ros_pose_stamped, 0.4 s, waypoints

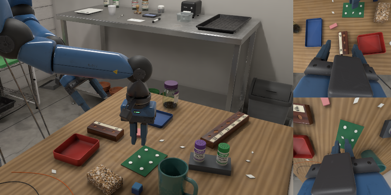R 534 -156 67, 0 0 -100, 99 -12 0, 18. L 374 -19 122, 62 -24 -75, -58 -79 -22, 70. Base. Camera 593 -867 561, -5 89 -44, 100 5 1
right_pose: {position: {x: 0.5342, y: -0.1555, z: 0.0670}, orientation: {x: 0.747, y: 0.665, z: -0.001, w: 0.002}}
right_gripper: {position: 0.0185}
left_pose: {position: {x: 0.3737, y: -0.0194, z: 0.1218}, orientation: {x: 0.876, y: -0.327, z: 0.353, w: 0.004}}
left_gripper: {position: 0.0700}
base: {forward: 0.0000, left: 0.0000, turn_left: 0.000}

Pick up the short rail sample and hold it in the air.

right_pose: {position: {x: 0.5373, y: -0.1452, z: 0.0484}, orientation: {x: 0.738, y: 0.674, z: -0.001, w: -0.002}}
left_pose: {position: {x: 0.3669, y: -0.0105, z: 0.1077}, orientation: {x: 0.894, y: -0.192, z: 0.396, w: 0.078}}
base: {forward: 0.0000, left: -0.0002, turn_left: 0.000}
